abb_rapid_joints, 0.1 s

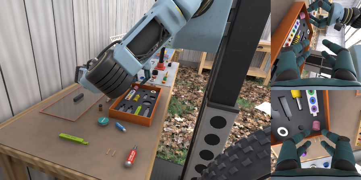R joints 77 56 -124 133 -137 59 -82, 295 -162 62, 13 10 -99, 99 -11 11, 27, tips 19 -22 131, 19 22 131, -19 22 131, -19 -22 131. L joints 32 34 -64 84 -57 77 -103, 304 8 123, -56 -79 -26, -13 -22 97, 32, tips 18 24 131, 19 -24 131, -19 -24 131, -19 24 131. Torso joints 757. Base. Camera 36 707 422, 28 -86 -42, -94 -34 8
T_ROB_R: MoveAbsJ [77.3,55.6,-124.3,132.7,-137.2,59.1,-81.6], vmax, fine, tool0;
T_ROB_R: g_MoveTo 27.3;
T_ROB_R: Set_thumb [18.6,-21.7,131.4];
T_ROB_R: Set_index [18.6,21.8,130.9];
T_ROB_R: Set_middle [-18.6,21.7,131.3];
T_ROB_R: Set_ring [-18.6,-22.0,131.4];
T_ROB_L: MoveAbsJ [32.0,34.2,-64.2,83.5,-56.7,77.3,-102.5], vmax, fine, tool0;
T_ROB_L: g_MoveTo 31.6;
T_ROB_L: Set_thumb [18.4,23.8,131.0];
T_ROB_L: Set_index [18.6,-24.1,130.8];
T_ROB_L: Set_middle [-18.6,-24.3,131.3];
T_ROB_L: Set_ring [-18.6,24.2,131.3];
Set_torso [757.0];
Set_base [0.0,0.0,0.0];

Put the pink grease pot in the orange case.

T_ROB_R: MoveAbsJ [75.4,57.0,-124.9,129.9,-138.1,53.0,-83.2], vmax, fine, tool0;
T_ROB_R: g_MoveTo 26.8;
T_ROB_R: Set_index [18.6,22.0,131.0];
T_ROB_R: Set_middle [-18.6,21.6,131.4];
T_ROB_R: Set_ring [-18.6,-21.9,131.4];
T_ROB_L: Set_thumb [18.4,24.2,131.7];
T_ROB_L: Set_index [18.6,-23.4,131.1];
Set_base [-0.1,0.1,0.0];
